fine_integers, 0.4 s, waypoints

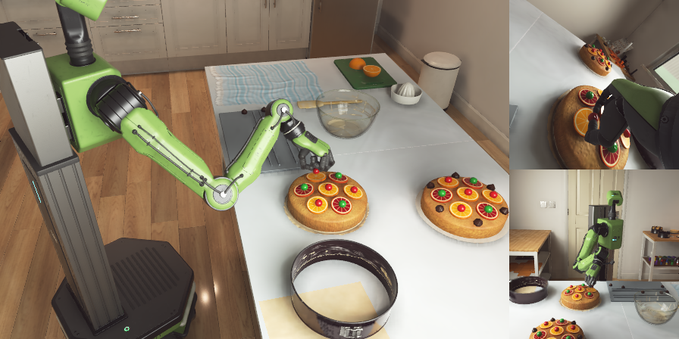R 513 -464 79, -3 -16 -99, 54 -83 12, 8, tips 17 28 106, 19 59 108, 7 44 66, -10 41 59. Base. Camera -296 -1197 907, 49 63 -61, 79 -62 0
51340,-46440,7885,28753,8413,-1131,810,1718,2813,10635,1867,5872,10838,654,4373,6624,-980,4132,5926,0,0,0

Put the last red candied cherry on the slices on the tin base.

51204,-46700,6342,28721,8454,-1163,482,1695,2918,10543,1923,5490,10663,651,4373,6670,-978,4134,5918,51,0,2
